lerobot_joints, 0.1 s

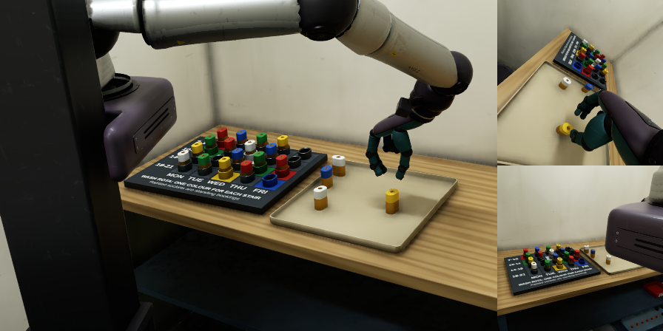R joints 86 89 52 54 -25 70 -113, 373 -438 93, 0 0 -100, 54 84 0, 27, tips 15 26 124, 23 68 125, 6 68 125, -10 40 66, -21 39 59. Torso joints 914. Camera -842 -457 629, 90 22 -39, 20 -98 -9
{"j1.pos": 85.7, "j2.pos": 89.3, "j3.pos": 52.0, "j4.pos": 54.0, "j5.pos": -25.2, "j6.pos": 70.1, "j7.pos": -112.9, "grip.pos": 29, "thumb_x.pos": 15.1, "thumb_y.pos": 25.6, "thumb_z.pos": 124.2, "index_x.pos": 23.4, "index_y.pos": 67.7, "index_z.pos": 125.0, "middle_x.pos": 6.4, "middle_y.pos": 68.4, "middle_z.pos": 125.3, "ring_x.pos": -9.9, "ring_y.pos": 40.3, "ring_z.pos": 66.0, "little_x.pos": -21.5, "little_y.pos": 39.4, "little_z.pos": 59.4, "t1.pos": 913.6}

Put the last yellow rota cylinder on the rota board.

{"j1.pos": 85.2, "j2.pos": 91.1, "j3.pos": 51.5, "j4.pos": 51.7, "j5.pos": -25.3, "j6.pos": 70.2, "j7.pos": -114.0, "grip.pos": 29, "thumb_x.pos": 15.3, "thumb_y.pos": 25.7, "thumb_z.pos": 124.2, "index_x.pos": 23.4, "index_y.pos": 67.3, "index_z.pos": 125.0, "middle_x.pos": 6.4, "middle_y.pos": 68.4, "middle_z.pos": 125.3, "ring_x.pos": -9.9, "ring_y.pos": 40.2, "ring_z.pos": 65.4, "little_x.pos": -21.0, "little_y.pos": 39.4, "little_z.pos": 59.2, "t1.pos": 913.6}
